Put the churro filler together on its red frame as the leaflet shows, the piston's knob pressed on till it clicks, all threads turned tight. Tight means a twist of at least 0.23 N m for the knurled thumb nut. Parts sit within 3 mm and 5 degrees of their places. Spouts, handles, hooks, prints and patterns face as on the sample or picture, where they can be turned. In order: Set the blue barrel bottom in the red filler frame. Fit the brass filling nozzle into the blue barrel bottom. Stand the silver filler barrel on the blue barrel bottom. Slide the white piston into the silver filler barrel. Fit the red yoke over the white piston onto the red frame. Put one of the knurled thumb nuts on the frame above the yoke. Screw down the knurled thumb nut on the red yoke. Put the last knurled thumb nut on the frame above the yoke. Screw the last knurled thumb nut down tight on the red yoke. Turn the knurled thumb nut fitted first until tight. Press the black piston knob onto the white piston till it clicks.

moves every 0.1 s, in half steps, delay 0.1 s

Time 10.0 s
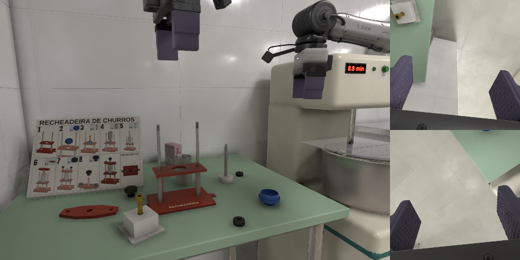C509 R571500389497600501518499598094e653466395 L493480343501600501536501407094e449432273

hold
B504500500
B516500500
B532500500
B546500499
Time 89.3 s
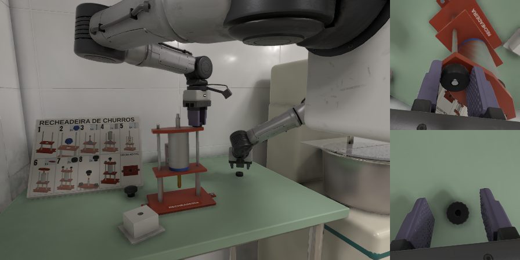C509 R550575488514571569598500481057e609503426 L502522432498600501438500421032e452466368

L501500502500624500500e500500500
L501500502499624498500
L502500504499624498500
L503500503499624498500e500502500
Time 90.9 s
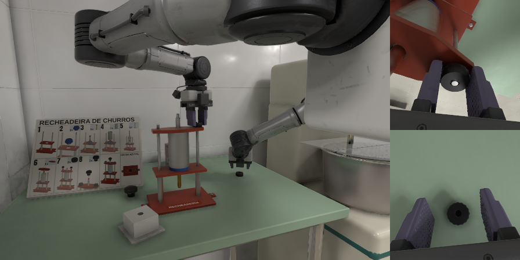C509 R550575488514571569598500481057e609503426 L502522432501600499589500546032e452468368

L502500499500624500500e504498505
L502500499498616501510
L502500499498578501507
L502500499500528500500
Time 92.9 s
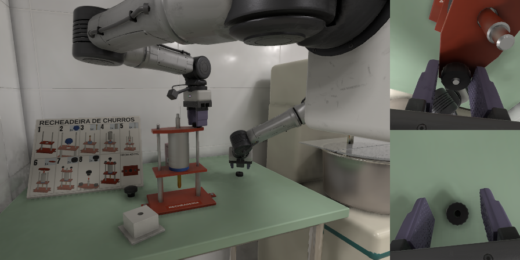C509 R550575488514571569598500481057e609503426 L503522432502600502439500579039e452467368

L500500500500386500500e503492503
L500500500500392500487
L500498500500428500500
L500498500500468500500
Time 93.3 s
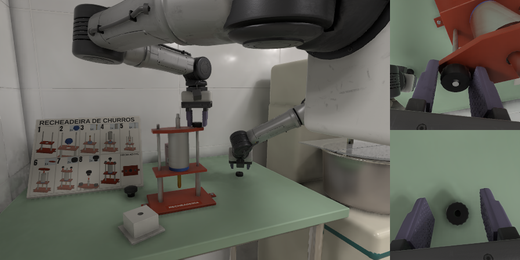C509 R550576488514571569598500481057e609504426 L503522432500600502401500510039e452466368

hold
hold
hold
hold
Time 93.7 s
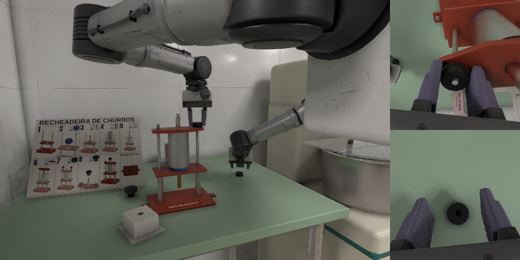C509 R550575488514571569598500481057e609503426 L502522432500600502400500496032e452466368

hold
L503502501500548500500
L503502501500596500500
L502502499500618500500e501502502
L502502499500620500500
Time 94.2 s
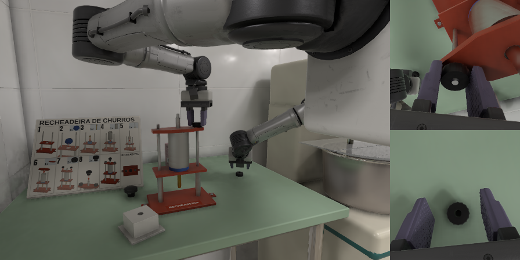C509 R550575488514571569598500481057e609503426 L502522432501600502408500538032e452467368

L502502499500620500500
L502502499498622501500e504502505
L502502499498622501500
L502502499500620500500
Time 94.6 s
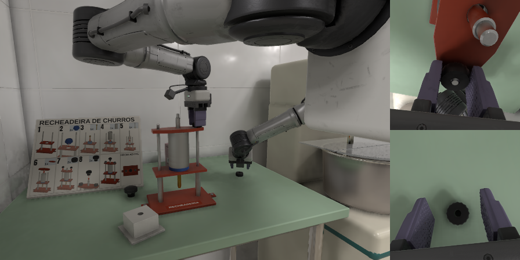C509 R550575488514571569598500481057e609503426 L503522432501600501469500595032e452467368

L502502499499620498500e500504500
L500502500499618498500
L500502500499620498500
L501502502500620500500e503498503
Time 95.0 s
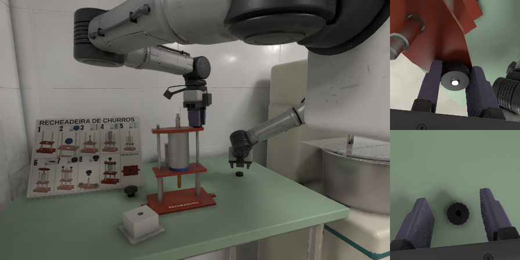C509 R550575488513571569598500481057e609503426 L503522432502600499552500585032e452468368

L501502502500620500500
L501502502500612500500
L501502502500572500500
hold
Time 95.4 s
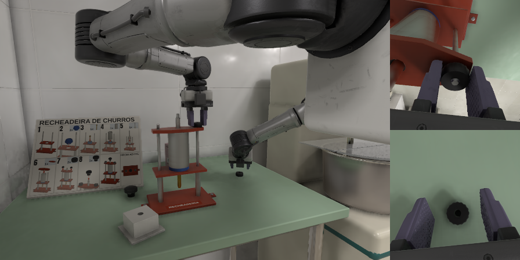C509 R550575488514571569598500481057e609503426 L502522432500600498598500521032e452468368

hold
hold
L500500500500500500500
hold
hold
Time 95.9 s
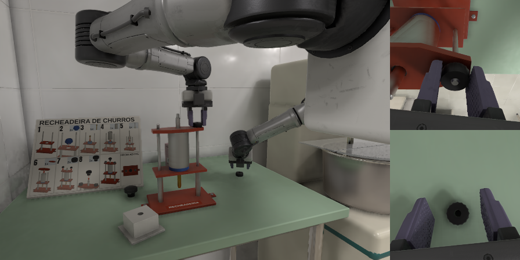C509 R550575488514571569598500481057e609503426 L502522432500600498599500515032e452469368

hold
L501500502500500500510
L501500502500500500509
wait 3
L500500500
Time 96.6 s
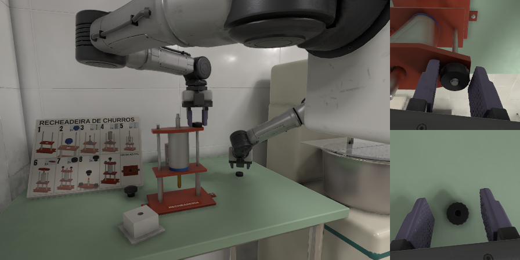C509 R550575488514571569598500481057e609503426 L502522432500600498599500515041e452469369

R500502500500500500488 L499496498500498500500
R498510501 L499486498500496500500
R496520502 L498470501500490500500
R496530506 L496448500500482500500
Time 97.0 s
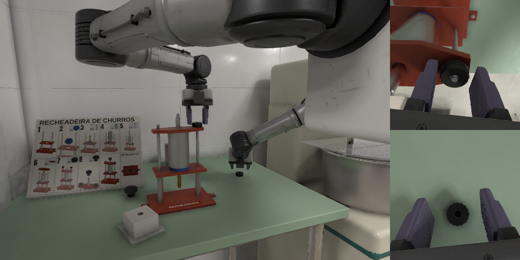C509 R550577489514571569598500481057e609504426 L503520432500600498598500517041e452468368

R499530507 L488436497500470500500
R501522506 L473440492500456500500
R501512502500500500478 L456456489500440500515e479472472
R500506500 L440474483500426500500
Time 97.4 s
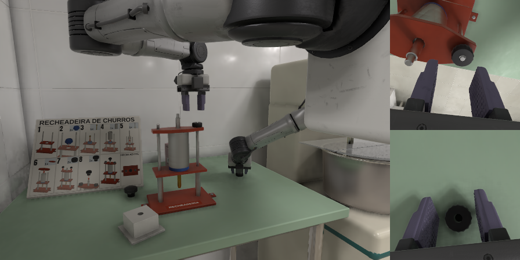C509 R550582490514571569598500481041e605508423 L498508431501600498591500542041e451463366

L428486479501418502500
L423494479501416502500
L423494479500416500500
R501500502500500500493 L422496477500414500500e469496450
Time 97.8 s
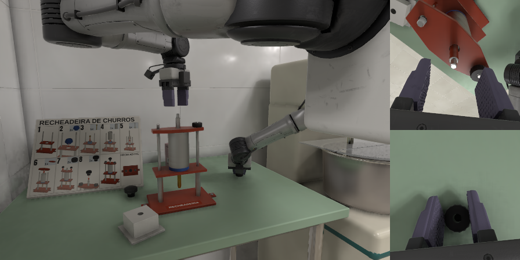C509 R550582490514571569598500481030e605508423 L484505427501600500552500585056e444461357

L422494477498414501500e474494455
R500500500 L423494479498414501500e477494458
R499496498 L424494481501414502500e479498457
R498486496500498500500 L423494479501414502500e481496456
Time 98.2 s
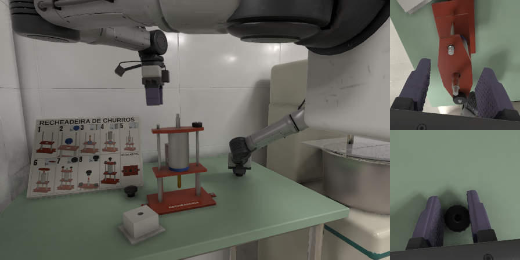C509 R550582490514571569598500481030e604508422 L467504423502600500492500600056e438460347

R494470487500496500500 L424494477498414501500
R487454471500490500500 L423494479498414501500
R475446448500484500500 L423494479500414500500
R469442429500480500500 L423494479501416502500
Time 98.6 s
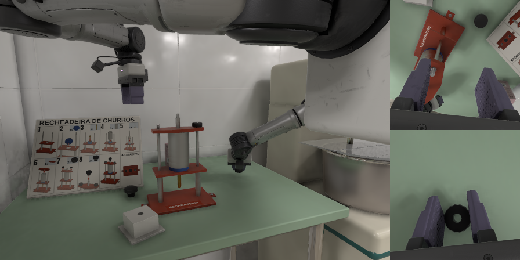C509 R548575485510571570599500486030e609504426 L451503418501600500435500576056e434460339

R460442415500476500500 L425494478499416503500e491498474
R458444409500474500500 L423494479498414501500e492494473
R458444409499474498500 L422494477500414500500e492494473
R457444407499474498500 L422496477500414500500
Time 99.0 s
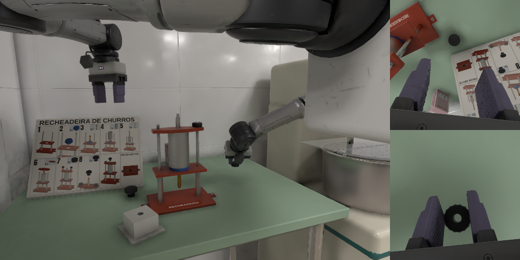C509 R540563468498571571600500503030e614496430 L435502414500600500403500524056e432460333

R457444407500474500500e490464507 L426494480500418500500
R457446407500472500500e485466505 L433496481498424501500
R456444406500472500500e479466503 L443496484498436501500
R456444406498472501500e474466501 L460498489500456500500
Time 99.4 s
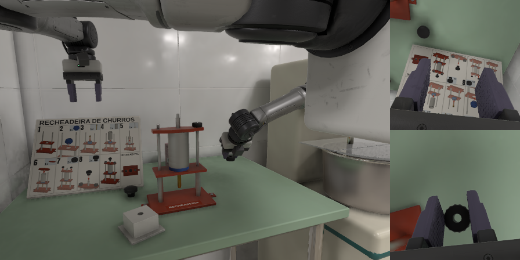C509 R531551449484571569597500523030e613489431 L420501410500600500406500467056e431460329

R457444407498474501500e471470498 L478498494500476500500
R458444409500474500500e467474495 L492498497501490502500
R452444412500474500500e459472492
R446442421500474500500e454464490 L500500500500500500500
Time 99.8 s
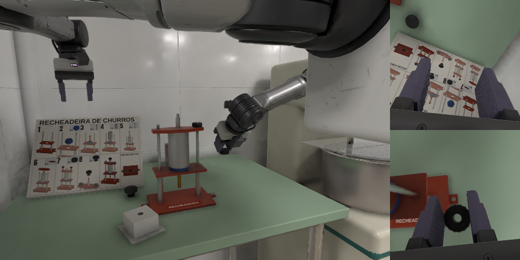C509 R522539429471571565591500541030e608482431 L416500409500600500412500452056e431459328

R435442437500474500500
R422440456500472500500
R409442468500472500500
R404438475500474500500
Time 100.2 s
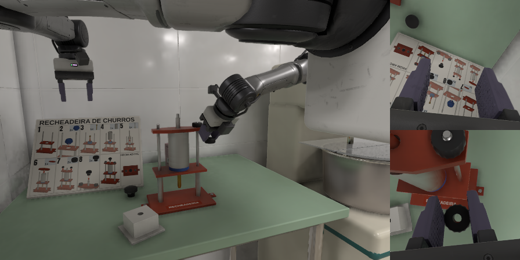C509 R507527417459571558582500558030e597475428 L416500409500600500412500452056e431459328

R402440480500474500500e445466474
R403444488500474500500e448466471 Le500500500
R410456498500478500500e450474470
R417472515501486502500
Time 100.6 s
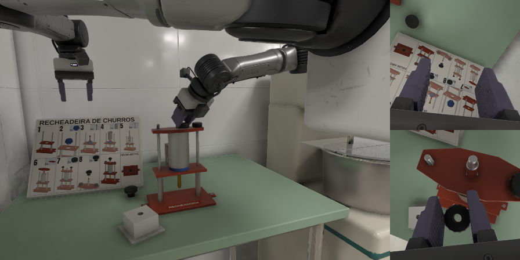C509 R487515414450571549570499572030e586468423 L416500409500600500412500452056e431459328

R431484526501492502500
R453496527
R474502520500498500500
R490504511
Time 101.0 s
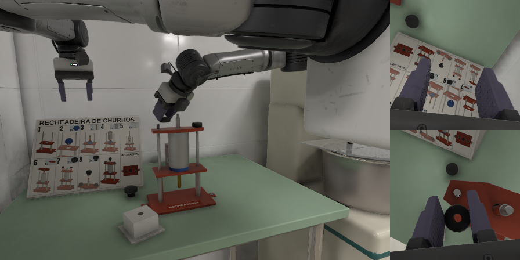C509 R474512418447571547566500575030e577468417 L416500409500600500412500452056e431460328

hold
hold
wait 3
R503500501
L501500502
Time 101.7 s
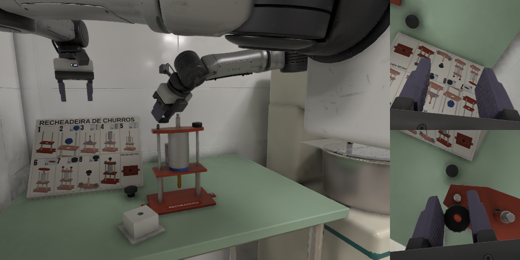C509 R473513419447571546566500576030e576468417 L416500409500600500412500452056e431460328

hold
R501500502
hold
Le499492498
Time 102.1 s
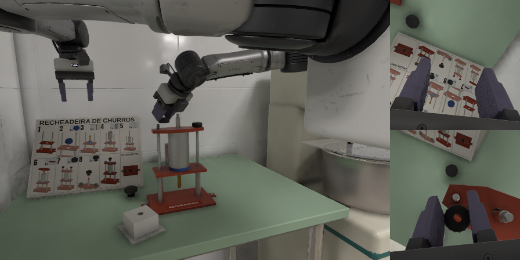C509 R474513419447571546566500576030e577468417 L416500409500600500412500452056e431460329

R493500505
R485500511
R479506516
R475504522498500501500
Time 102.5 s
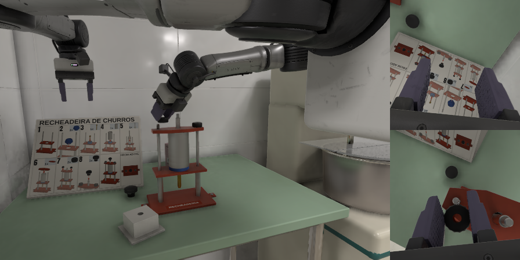C509 R472513420447571546565499576030e576468416 L416500409500600500412500452056e431459329

R479504518
R489504509
hold
R500502500
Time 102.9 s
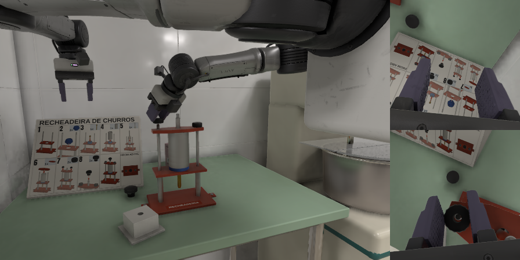C509 R468514424447571546565500576030e573470414 L416500409500600500412500452056e431459329

hold
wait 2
R500502500
R500504500
R500508500
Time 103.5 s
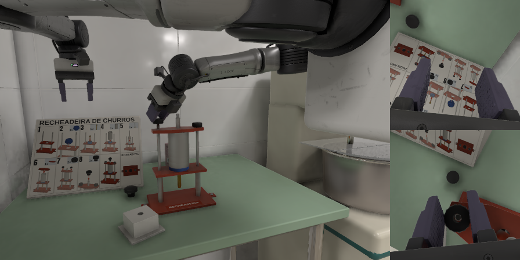C509 R468514424447571546565500576030e573470414 L416500409500600500412500452056e431459329

R500512500
R500514500
R500512500
R500512500
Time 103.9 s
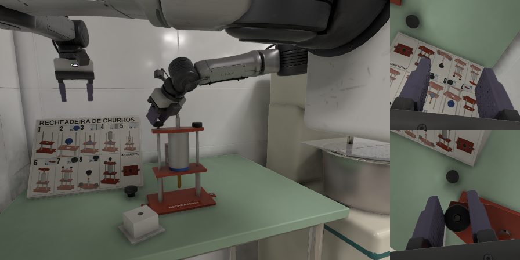C509 R468516424447571546565500576030e573471414 L416500409500600500412500452056e431459329

R500510500
hold
hold
R500500500
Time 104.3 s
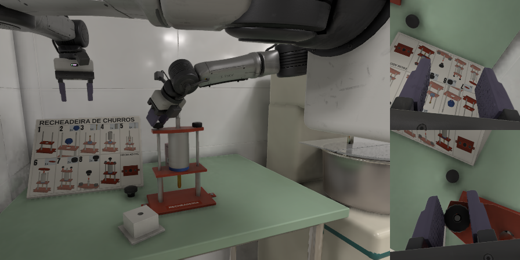C509 R468517424447571546565500576030e573472414 L416500409500600500412500452056e431459329

hold
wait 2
R500500500500500500511
hold
R502500499 L502500499
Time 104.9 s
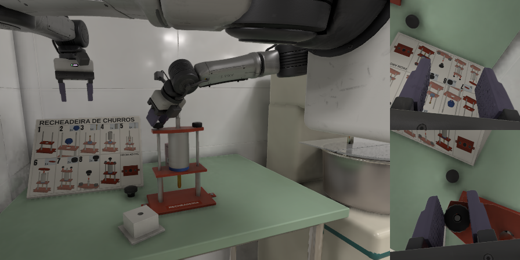C509 R468517424447571546565500576030e573472414 L416500409500600500412500452056e431459329

hold
L500500500500500500492
R505498496 L505500502500494500500
R513494490 L516504506500486500500
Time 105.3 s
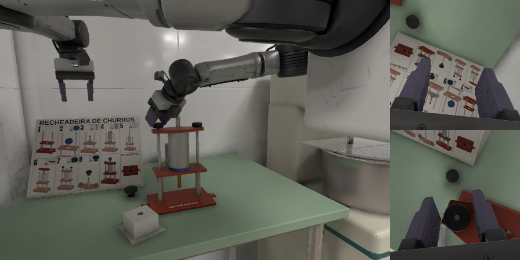C509 R468517423447571546565500576041e573472414 L416500409500600500412500452056e431459328

R530488478 L536510508500470500500
R547482464 L556514513500452500500
R564480452 L571518517500436500500
R576480449500502500519 L579520520500428500500
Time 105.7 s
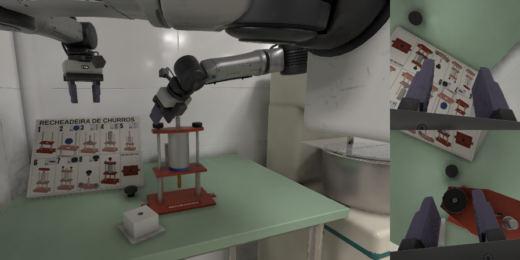C509 R474515419447571546565500576041e577470418 L423502410500600500424500435048e431460329

R587486459499506498500 L583520520500424500500e506496519
R595494472499510498500 L585522519500424500500e507496521
R600502484500512500500 L585520519500422500500e509496525
R606508493500514500500e564490531 L585522519499422498500e510498528
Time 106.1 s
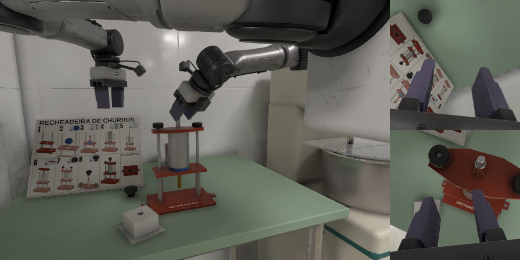C509 R492512410449571548568500573041e588466424 L440506414500600500468500405048e432460333

R608510496500514500500 L585520519499422498500
R608510498499514498500 L583520520500422500500
R606512497499516498500 L580520517500426500500
R608512496500516500500e565500519 L575520517500432500500
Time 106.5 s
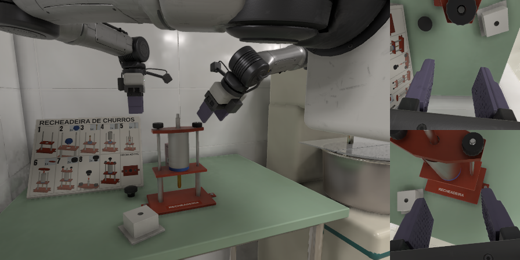C509 R514513409453571553575500566060e602465430 L458510418500600500524500403048e435460340

R601510497500514500500 L558514514500444500500e516494530
R593508498499514498500 L539510509500462500500e511492519
R572506499499512498500 L519502505502480499500e504498509
R548506499 L507502501500492500500
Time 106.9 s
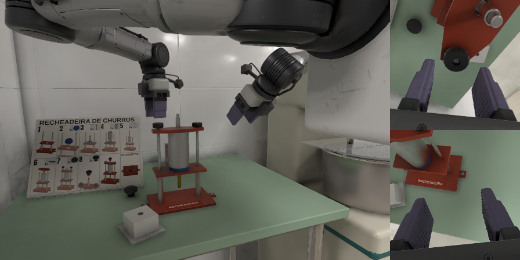C509 R535515408459571557581500558060e615465433 L470514421500600500560500420048e438459346

R526506499502504499500
hold
hold
hold
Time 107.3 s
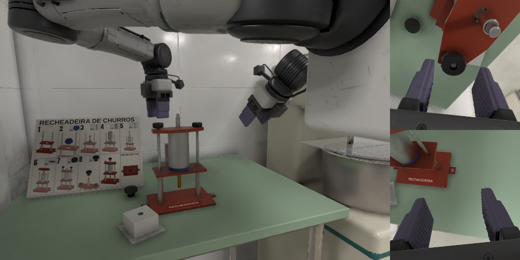C509 R542516408461570559583500555060e619466434 L471514421500600500562500422048e438460347

hold
hold
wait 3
L500508500500500500496
L501516502
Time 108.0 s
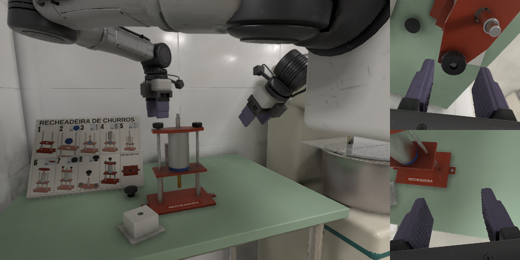C509 R542516408461571559583500555060e619466434 L471514421500600500562500422048e438460347

L501528502
L501532502
L500528500
L498516501
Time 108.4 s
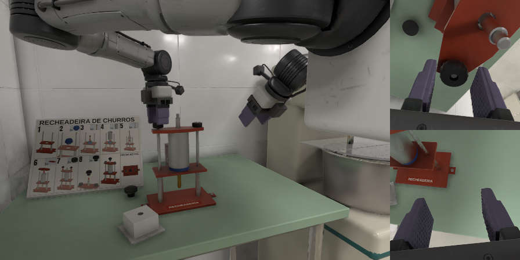C509 R542516408461571559583500555060e619466434 L471520422500600500562500422044e438462348

R498498501
hold
L500500500500500500482
hold
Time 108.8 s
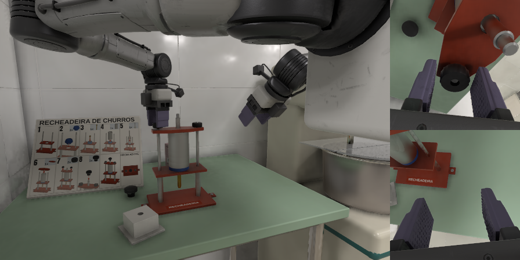C509 R541516408461571559583500555060e619466434 L471521422500600500562500422044e438463348

hold
hold
hold
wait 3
L502500499500548500500
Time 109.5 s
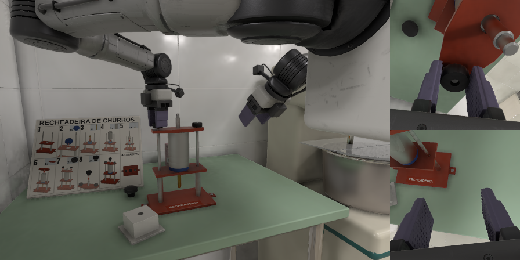C509 R541516408461571559583500555060e619466434 L471521422500600500562500422032e438463348

L502500499500596500500e499500498
L500500500499618498500
L500500500499620498500
L500500500500622500500e499500498
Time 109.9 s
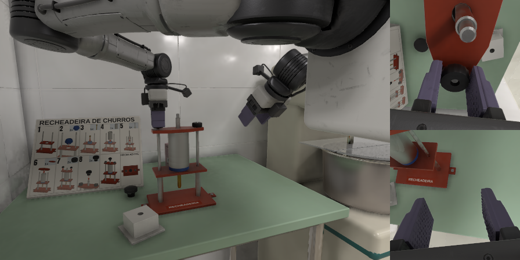C509 R541516408461571559583500555060e619466434 L471521422500600500513500401032e438463348

R500500500 L500500500500622500500
L501500502500622500500
L501500502500620500500e501502502
L501500502500620500500
